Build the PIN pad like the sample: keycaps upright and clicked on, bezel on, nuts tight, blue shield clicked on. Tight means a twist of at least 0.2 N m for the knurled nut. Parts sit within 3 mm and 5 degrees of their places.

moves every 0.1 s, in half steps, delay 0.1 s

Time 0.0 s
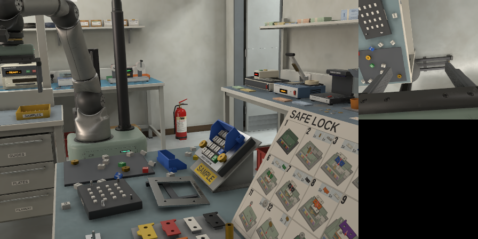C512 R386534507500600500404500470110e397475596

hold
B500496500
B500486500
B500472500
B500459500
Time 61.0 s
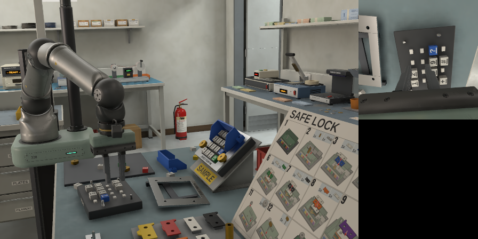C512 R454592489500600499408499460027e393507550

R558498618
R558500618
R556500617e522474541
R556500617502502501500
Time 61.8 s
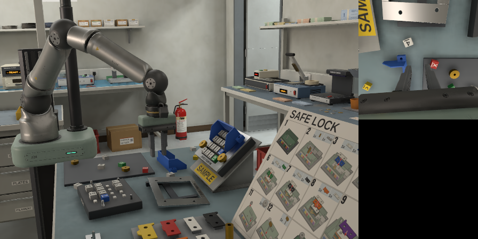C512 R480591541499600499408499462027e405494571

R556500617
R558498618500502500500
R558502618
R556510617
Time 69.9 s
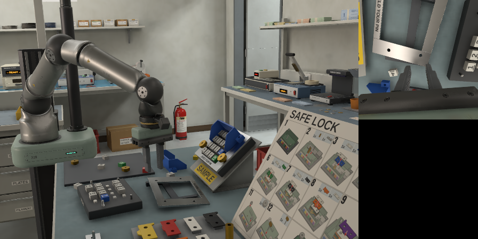C512 R479595515501600500417500444030e405506559

R543530556500490500500
R525530533
R510522514500498500500
R503512503500498500500
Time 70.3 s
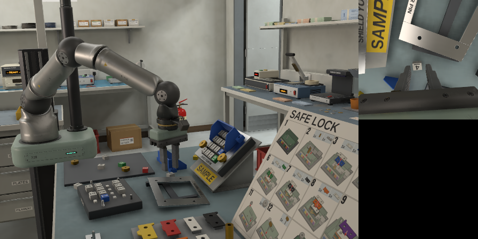C512 R488600528500600500421500439030e411509563

hold
R500500500
hold
R500502500
R498508499
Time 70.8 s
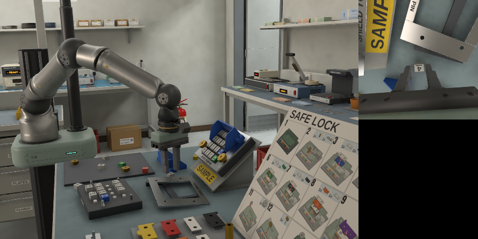C512 R489602528500600500422500438030e412510563

R496514501
R496514499
R498508499
R500504500
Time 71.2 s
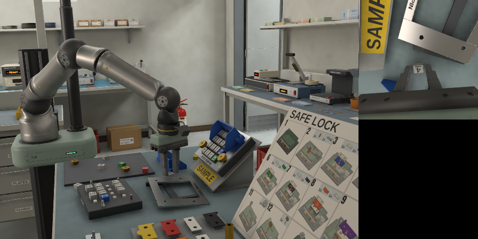C512 R488604528500600500422500438030e412510563

R500502500500500500479
hold
hold
hold
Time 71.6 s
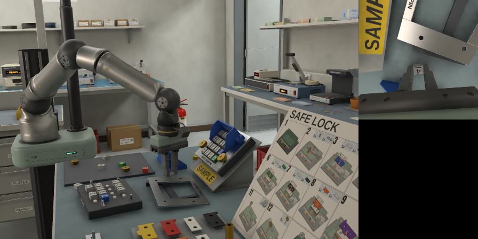C512 R488604528500600500422500438020e412511563

R500498500
R498484499500502500500
R493468496500508500500
R478454484500528500500
R459450470500548500500
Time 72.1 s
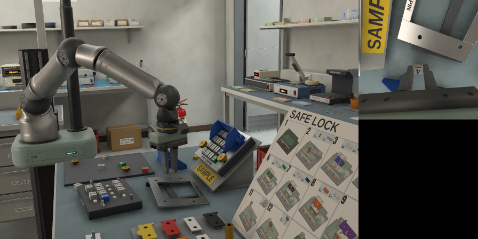C512 R487601528500600500420500440020e411509563

R444462458502568501500
R434480451502582501500
R431494448500586500500e466474493
R429498447500586500500e469478492
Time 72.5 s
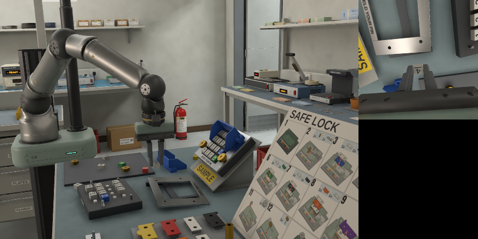C512 R476593519500600500401500485020e404501564

R430500445500588500500e474482496
R429500447500588500500e478486497
R429500447500588500500e478488497
R431500448499586502500
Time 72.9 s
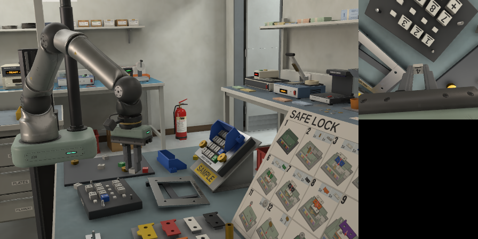C512 R460593508500600500414500550020e398497563

R441504455499572502500
R454506466500556500500
R471508478500536500500
R489508490500516500500
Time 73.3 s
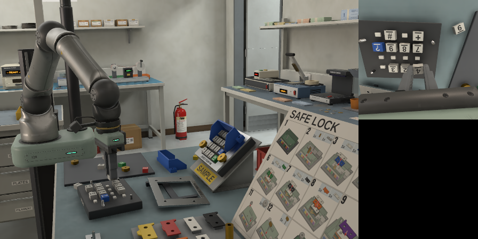C512 R447593498500600500454500589020e395496562

R497506497
hold
R500500500
hold
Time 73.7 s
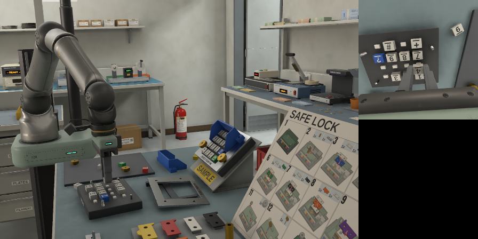C512 R445595497500600500460500592020e395496561

hold
R498508499
R497516501
R497516501
R498514499
R500514500
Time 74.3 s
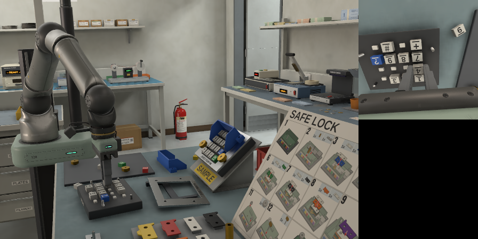C512 R445597497500600500460500592020e396497561

R500514500
R500518500
R500524500
hold
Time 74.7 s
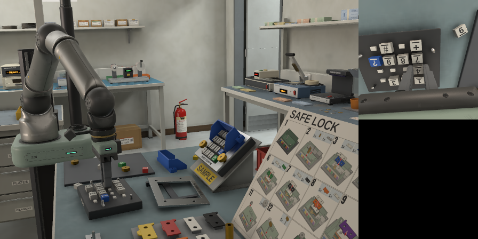C512 R445599497500600500460500592020e396498560

hold
R500516500
R500508500
R500504500
R500502500500502500515
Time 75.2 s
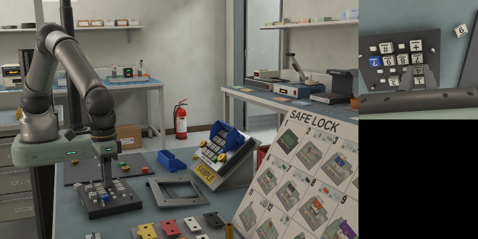C512 R445599497500600500460500592020e396497560

R500500500500502500506
hold
hold
R500498500
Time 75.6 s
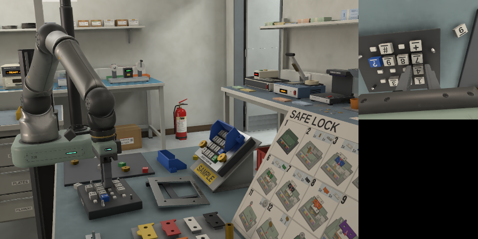C512 R445599497500600500461500592026e396497560

R497484501500498500500
R492468506500494500504
R471458518500482500500
R448460529500470500500
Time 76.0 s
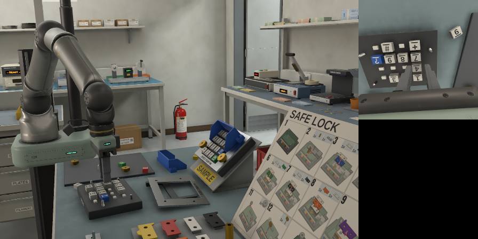C512 R443594498500600500457500590026e395495562

R428482540500460500500
R419510547500452500500
R425536543500456500500
R440548535502466501500
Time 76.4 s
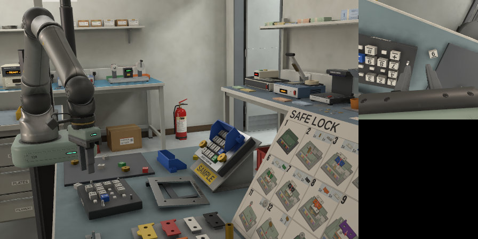C512 R427592507501600499431501572030e384484568

R465546522502480501500
R484536510500490500500
R495520503
hold
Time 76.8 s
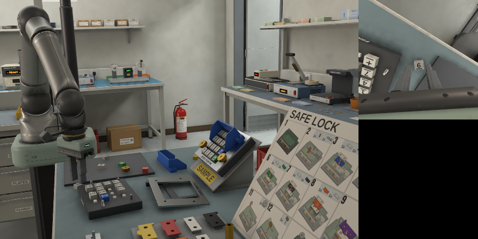C512 R421601511501600500421501562030e380483567

hold
hold
R498508499
R496516499e497508489
R496514499e497508489
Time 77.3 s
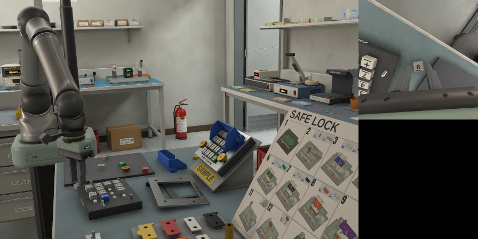C512 R420603511500600500421500562030e380484566

R498508499e500504494
R502504501
R502502501500500500479
hold
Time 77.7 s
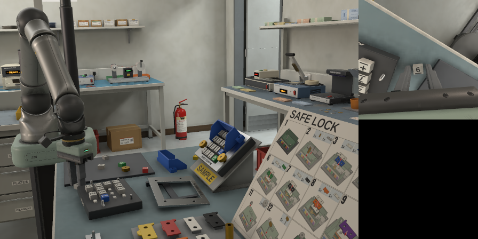C512 R420604511500600500422500562025e380485565

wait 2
R500498500
R501484498500496500500
R503468497500490500500
R511452491500472500500
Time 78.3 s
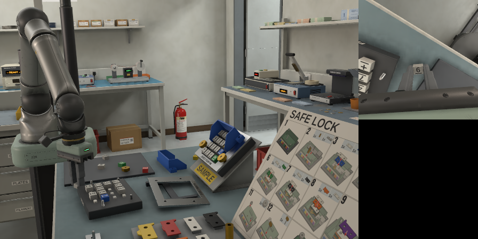C512 R420603511500600500421500561020e380484565

R521446482500450500500
R530458474500428500500
R535478469500414500500
R537492466499410502500
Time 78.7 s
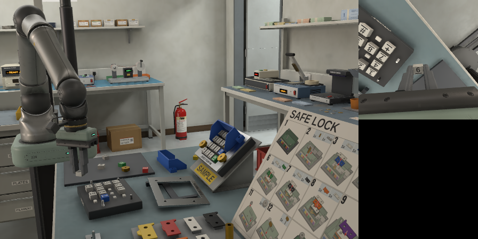C512 R424593508501600500404500528020e377483565

R538498466500408500500
R538500468500406500500
R538502468500408500500
R538502468500408500500e499544460
